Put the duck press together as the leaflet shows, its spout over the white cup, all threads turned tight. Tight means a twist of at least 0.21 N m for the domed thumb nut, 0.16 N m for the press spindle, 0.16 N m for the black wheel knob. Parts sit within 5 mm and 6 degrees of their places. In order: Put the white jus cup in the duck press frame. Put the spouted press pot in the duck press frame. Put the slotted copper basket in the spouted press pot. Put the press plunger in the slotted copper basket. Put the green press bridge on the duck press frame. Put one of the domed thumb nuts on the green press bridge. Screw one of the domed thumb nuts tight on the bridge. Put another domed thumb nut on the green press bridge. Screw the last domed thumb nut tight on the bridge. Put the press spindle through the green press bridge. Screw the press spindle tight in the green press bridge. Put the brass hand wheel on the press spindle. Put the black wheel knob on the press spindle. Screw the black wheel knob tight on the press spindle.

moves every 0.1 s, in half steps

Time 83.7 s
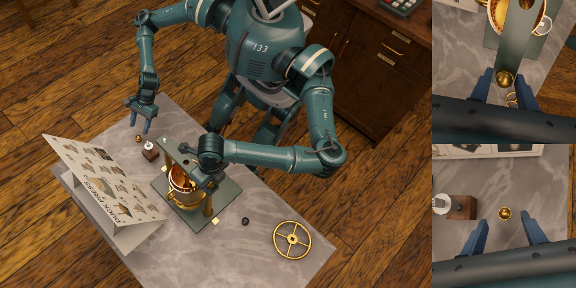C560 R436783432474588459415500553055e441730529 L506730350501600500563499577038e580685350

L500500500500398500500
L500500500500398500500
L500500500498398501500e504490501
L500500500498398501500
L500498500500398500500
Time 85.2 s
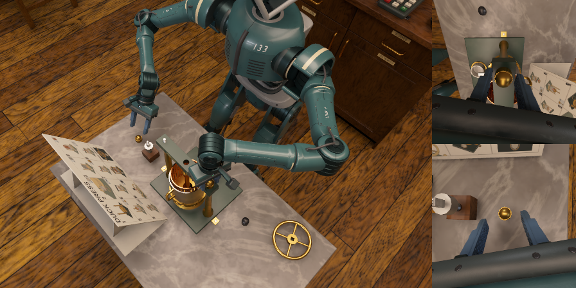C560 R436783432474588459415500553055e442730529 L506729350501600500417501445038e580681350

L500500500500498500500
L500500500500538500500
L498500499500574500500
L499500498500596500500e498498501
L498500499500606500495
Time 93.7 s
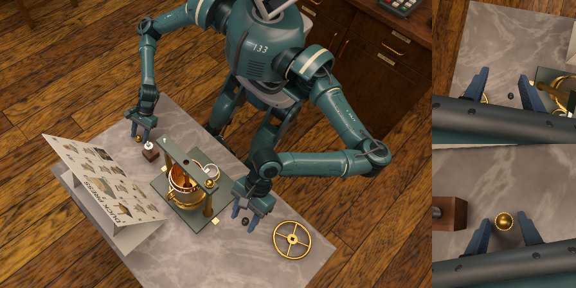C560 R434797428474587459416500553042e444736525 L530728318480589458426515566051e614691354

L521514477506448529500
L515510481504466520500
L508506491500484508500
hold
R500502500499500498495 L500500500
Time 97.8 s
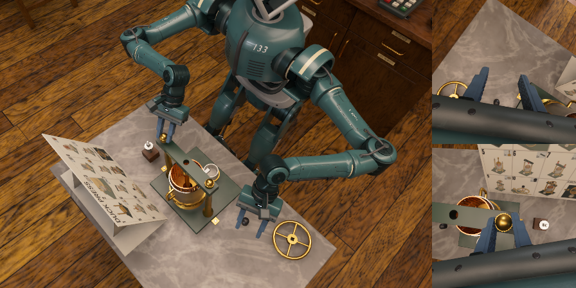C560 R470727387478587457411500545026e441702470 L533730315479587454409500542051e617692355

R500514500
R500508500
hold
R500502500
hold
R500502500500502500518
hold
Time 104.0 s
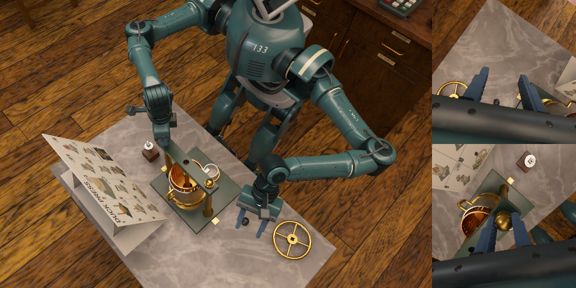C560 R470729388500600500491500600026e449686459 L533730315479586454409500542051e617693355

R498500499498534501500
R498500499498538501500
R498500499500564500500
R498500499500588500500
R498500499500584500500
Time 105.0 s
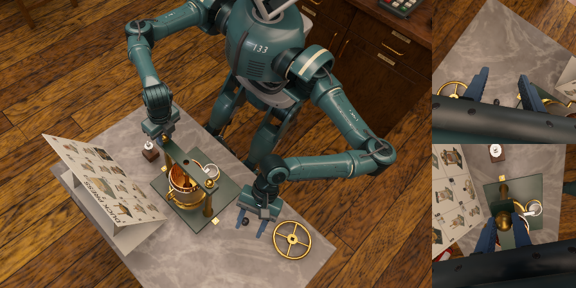C560 R470729388500600500569500572026e449686459 L533730315479586454409500542051e617693355

R498500501498476501512
R498500501498450501500
R500500500500422500500
R500500500501402502500
R500500500501394502500
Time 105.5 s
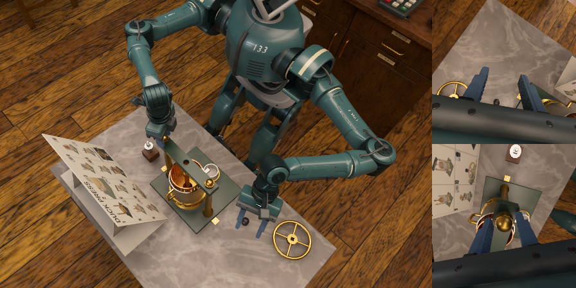C560 R470729388500600500521500598038e448686459 L533730315479587454409500542051e617693355

R500500500500392500500
R502500499500390500500
R500500500500390500500
R500500500499390502500
R500500500498392501500
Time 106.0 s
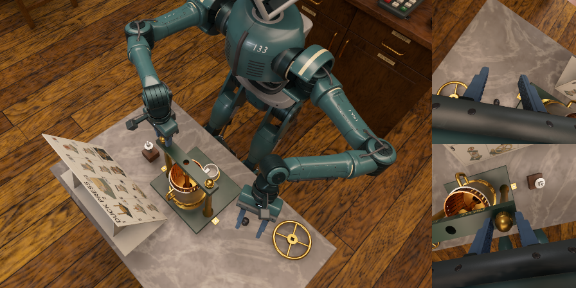C560 R470729388500600500433500574038e448686459 L533730315479587454409500542051e617693355

R500500500500392500500
R500500500501390502500
R500500500501392502500
R500500500500392500500
R500500500500390500500
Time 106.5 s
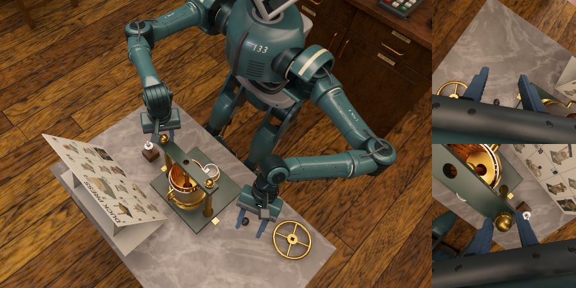C560 R470729388500600500405500470038e448687459 L533730315479587454409500542051e617693355

R500500500500390500500
R500500500500392500500
R500500500500392500500
R500500500498390501500
R500500500498390501500
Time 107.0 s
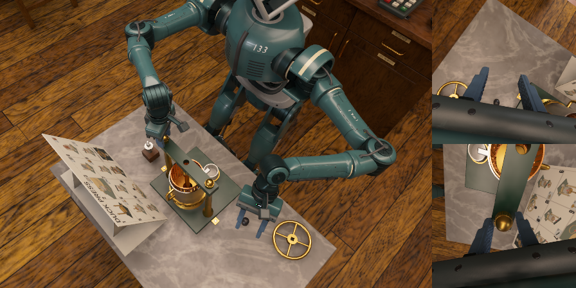C560 R470729388500600500478500402038e448687459 L533730315479587454409500542051e617693355

R500500500501392502500
R500500500501392502500
R500500500500390500500
R500500500500390500500
R500500500501390502500
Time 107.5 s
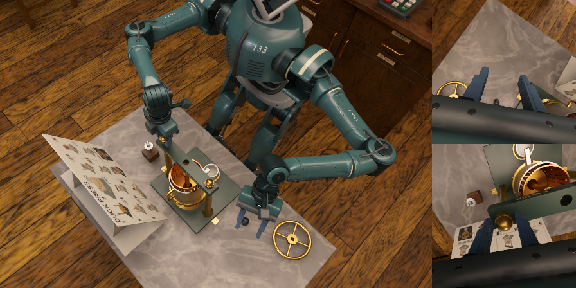C560 R470729388500600500573500432038e448687459 L533730315479587454409500542051e617693355

R500500500501396502500
R500500500500420500500
R500500500500450500486
R500500500500496500500
R500500500500538500500
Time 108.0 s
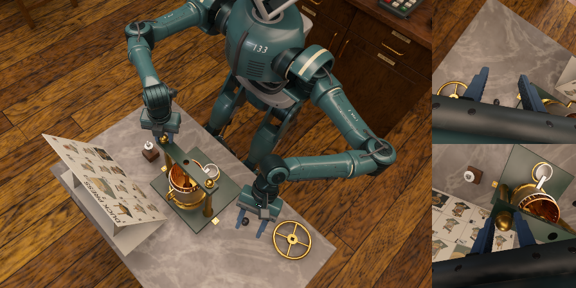C560 R470729388500600500598500483029e448687459 L533730315479587454409500542051e617693355

R500500500500574500500
R498500501500598500500
R500500500500606500500
R500500500499606498495
R499500498499606498500
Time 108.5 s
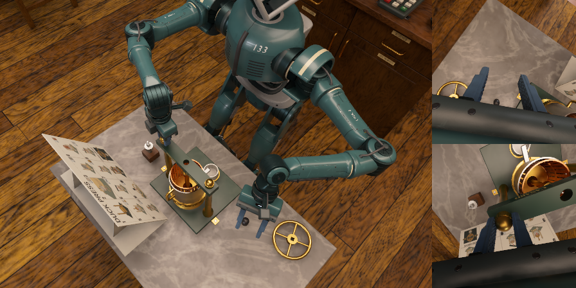C560 R470729388500600500550500413027e448687459 L533730315479587454409500542051e617693355

R499500498500608500500
R499500498500608500500
R499500498499608498500
R499500498499608498500
R499500498500608500500
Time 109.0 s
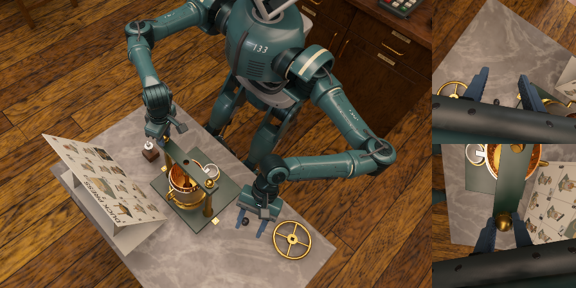C560 R470729388500600500452500412027e448687459 L533730315479586454409500542051e617693355

R499500498500608500500
R499500498500608500500
R499500498500606500500
R499500498500606500500
R499500498499608498500e499506498
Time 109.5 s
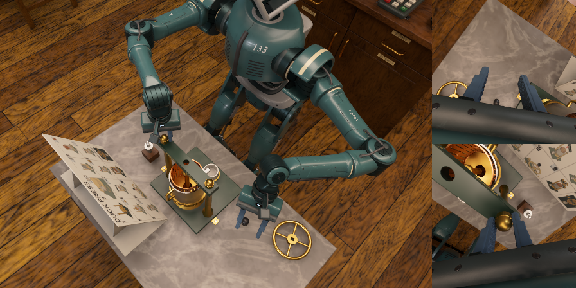C560 R470729388500600501400500496027e449686459 L533730315479586454409500542051e617693355

R499500498498608499500
R499500498498608501500
R499500498500606500500
R498500499499608498500
R498500499499608498500
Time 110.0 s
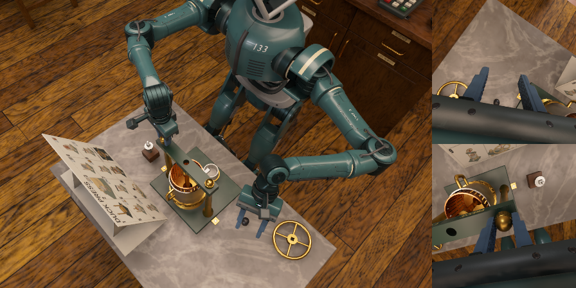C560 R470729388500600500436500577027e448686459 L533730315479586454409500542051e617692355

R498500499500608500500
R498500499500608500500
R498500499500608500500
R498500499500604500500
R498500499500588500500
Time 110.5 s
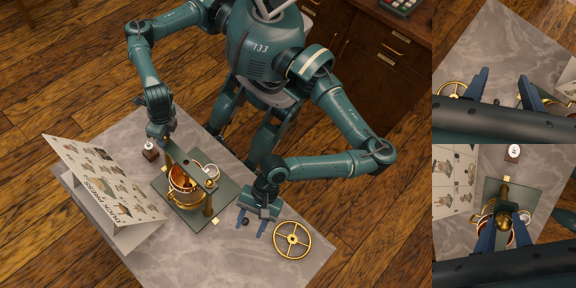C560 R470729388500600500542500591027e448686459 L533730315479586454409500542051e617692355

R498500499500568500500
R498500499500540500500
hold
hold
R498500499500476500511
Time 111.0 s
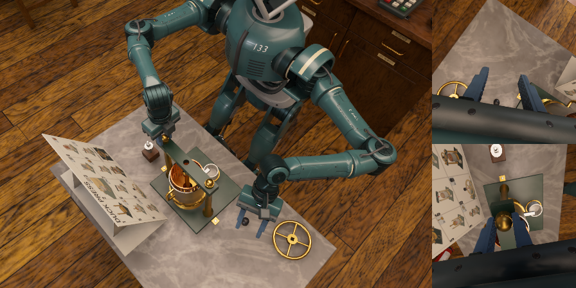C560 R470729388500600500569500573027e448686459 L533730315479586454409500542051e617692355

R498500499500450500500
R500500500500422500500
R502500501500402500500
R500500500500394500500
R500500500500392500500
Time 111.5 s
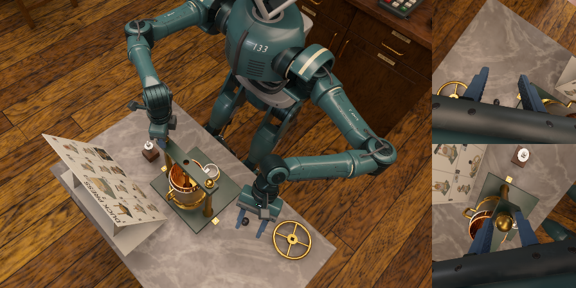C560 R470729388500600500500500600038e448686459 L533730315479586454409500542051e617692355

R500500500500390500500
R502500499499390502500
R500500500499392502500
R500500500500392500500
R500500500500392500500
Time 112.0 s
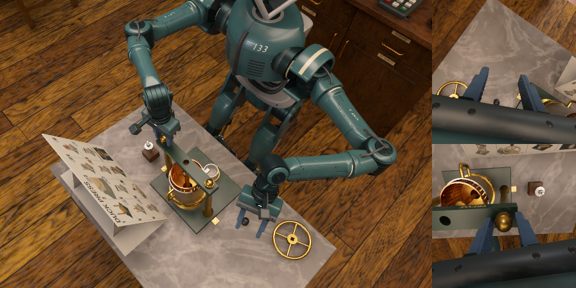C560 R470729388500600500413500550038e448686459 L533730315479586454409500542051e617692355

R500500500500392500500
R500500500500392500500
R500500500500390500500
R500500500499392502500
R500500500499392502500
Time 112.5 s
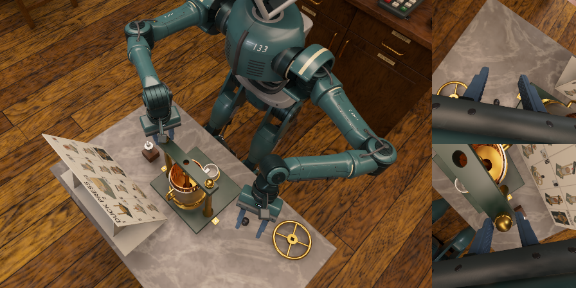C560 R470729388500600500413500450038e448686459 L533730315479587454409500542051e617692355

R500500500500392500500
R500500500500392500500
R500500500500390500500
R500500500501390502500
R500500500501390502500
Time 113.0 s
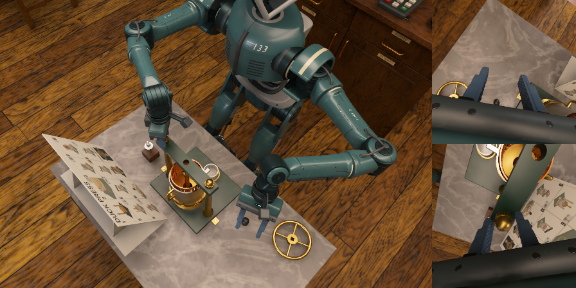C560 R470729388500600500499500400038e448687459 L533730315479586454409500542051e617692355

R500500500500392500500
R500500500500392500500
R500500500500392500500
R500500500500390500500
R500500500501396502500
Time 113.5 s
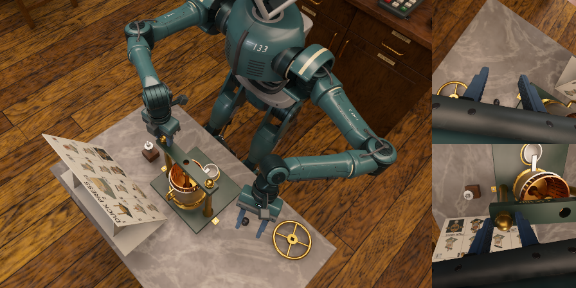C560 R470729388500600500586500449038e448687459 L533730315479587454409500542051e617692355

R500500500501420502500
R500500500500450500485
R500500500500496500500
R500500500500538500500
R498500501500574500500
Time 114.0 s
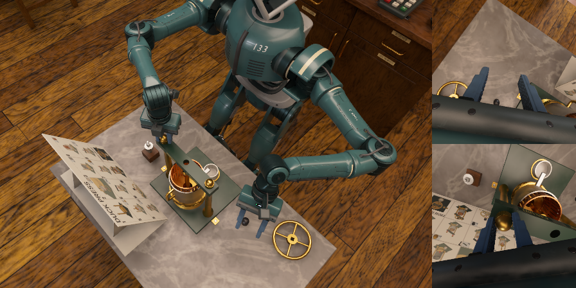C560 R470729388500600500596500473028e448687459 L533730315479586454409500542051e617692355

R498500501500598500500
R500500500500606500495
R500500500499608498500
R500500500499608498500
R500500500500606500500
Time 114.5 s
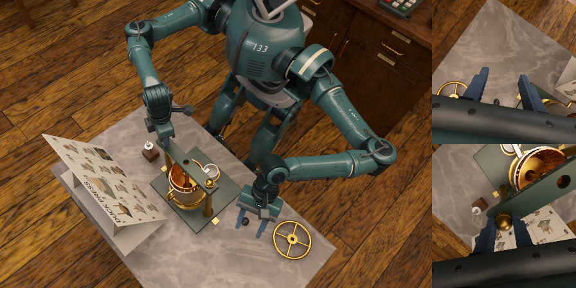C560 R470729388500600500531500405028e448686459 L533730315479587454409500542051e617692355

R500500500500606500500
R499500498499608498500
R499500498499608498500
R499500498500608500500e501506498
R499500498500606500500
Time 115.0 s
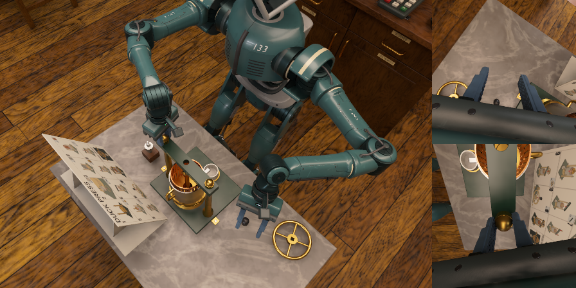C560 R470729388500600500435500424028e448687459 L533730315479586454409500542051e617692355

R499500498500608500500
R499500498500608500500
R499500498499608498500
R499500498499608498500
R499500498500606500500
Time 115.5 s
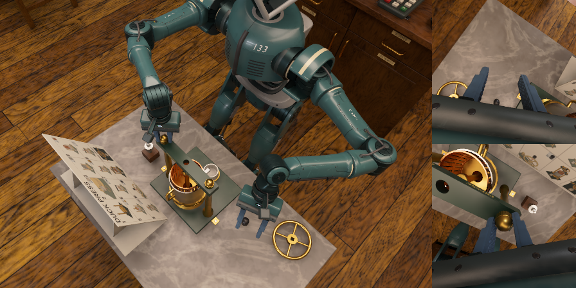C560 R470729388500600500400500506028e448687459 L533730315479586454409500542051e617692355

R499500498500608500500
R498500499500608500500
R498500499500608500500
R498500499500606500500
R498500499500608500500
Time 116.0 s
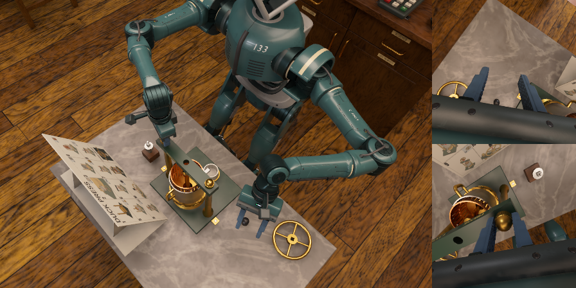C560 R470730388500600500463500593028e448686459 L533730315479586454409500542051e617692355

R498500499500608500500
R498500499500606500500
R498500499500604500500
R498500499500590500500
R498500499500568500500
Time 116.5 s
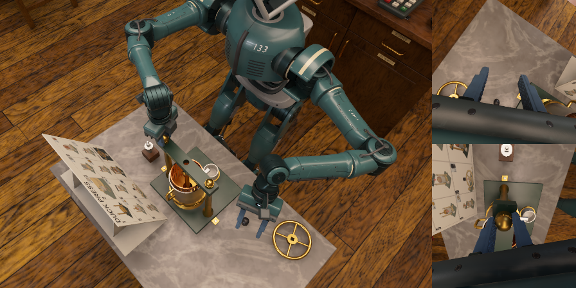C560 R470730388500600500555500584028e448686459 L533730315479586454409500542051e617692355

R498500499500538500500
R498500499500512500500
hold
hold
R498500499500478500511
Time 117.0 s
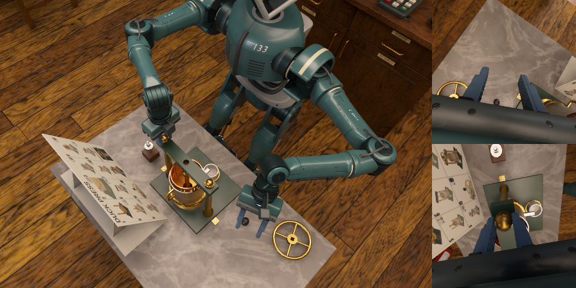C560 R470730388500600500569500573028e448686459 L533730315479586454409500542051e617692355

R498500499498450501500
R500502500500422500500
R501500502500402500500
R500500500500392500500
R500500500500390500500
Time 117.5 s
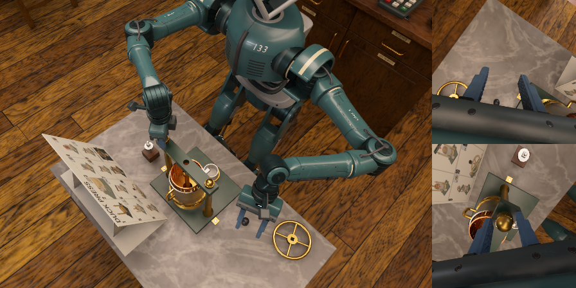C560 R470730388500600500499500600039e448686459 L533730315479586454409500542051e617692355

R500500500500392500500
R500500500499392502500
R500500500499390502500
R500500500500390500500
R500500500500390500500
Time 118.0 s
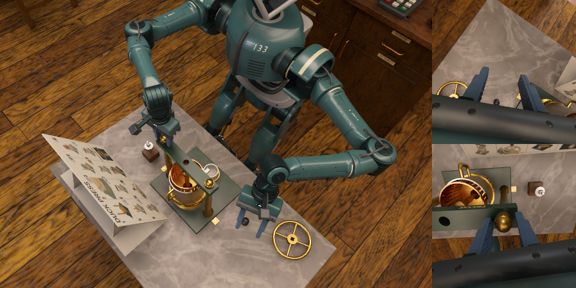C560 R470730388500600500413500550039e448686459 L533730315479586454409500542051e617692355

R502500499500392500500
R500500500500392500500
R500500500500390500500
R500500500498392501500
R500500500498390501500
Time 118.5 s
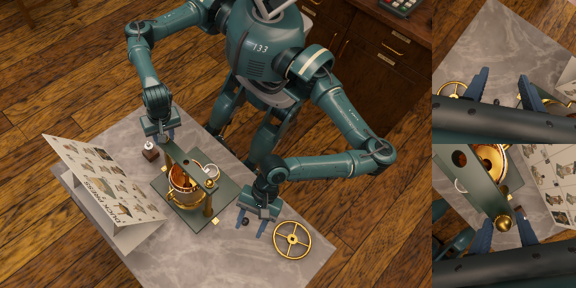C560 R470730388500600500413500450039e448687459 L533730315479587454409500542051e617692355

R500500500501392502500
R500500500501392502500
R500500500500392500500
R500500500500392500500
R500500500500392500500
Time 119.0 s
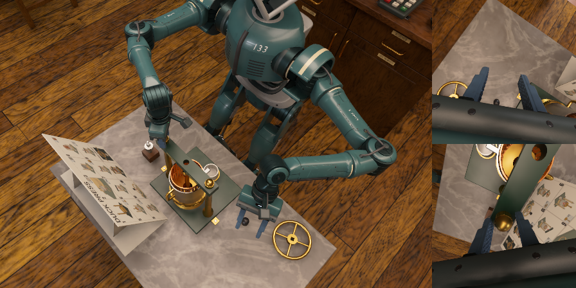C560 R470730388500600500499500400039e448687459 L533730315479586454409500542051e617692355

R500500500500392500500
R500500500500390500500
R500500500499390502500
R500500500499392502500
R500500500500396500500
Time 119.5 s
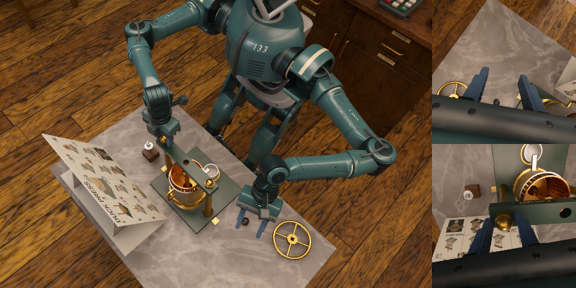C560 R470730388500600500580500440039e448687459 L533730315479587454409500542051e617692355

R500500500500418500500
R500500500500450500485
R500500500500496500500
R500500500500540500500
R498500501500576500500
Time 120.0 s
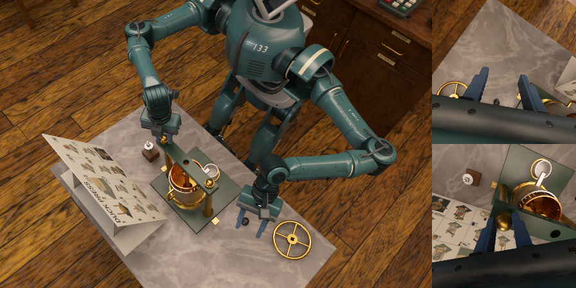C560 R470730388500600500598500478027e448687459 L533730315479586454409500542051e617692355

R498500501500596500500
R500500500500606500496
R499500498502608499500
R499500498499608498500
R499500498499608498500
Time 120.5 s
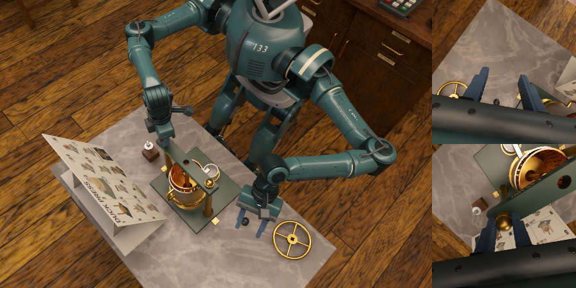C560 R470730388500600500531500405026e448687459 L533730315479586454409500542051e617692355

R499502498500608500500
R499502498500608500500
R499502498500606500500
R499502498500606500500
R499502498500608500500e500508500
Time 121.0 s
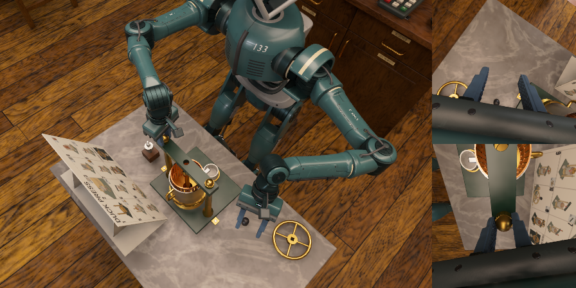C560 R470730388500600501435500424026e448686459 L533730315479586454409500542051e617692355

R499502498498608501500
R499500498498608501500
R499500498499608498500
R499500498499606498500
R499502498500608500500
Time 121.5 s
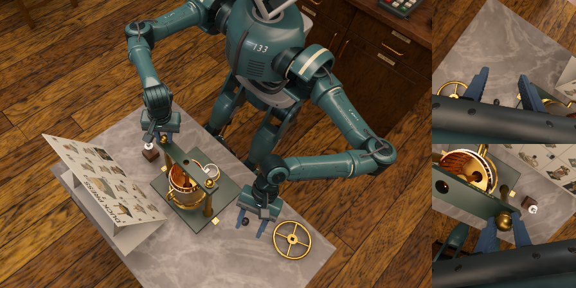C560 R470730388500600500401500516026e448687459 L533730315479586454409500542051e617692355

R499502498500608500500
R499502498500608500500
R498502499500606500500
R498502499499606498500
R498502499499608498500
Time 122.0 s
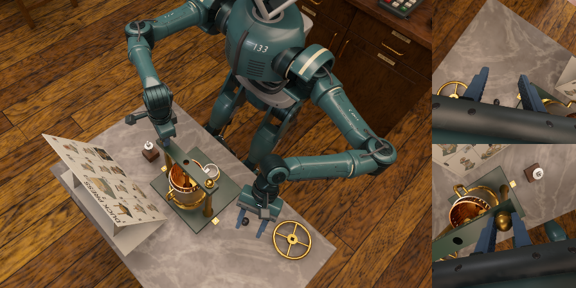C560 R470730388500600500463500593026e448687459 L533730315479586454409500542051e617692355

R498502499500608500500
R498502499500608500500
R498502499500604500500
R498502499500588500500
R498502499500568500500
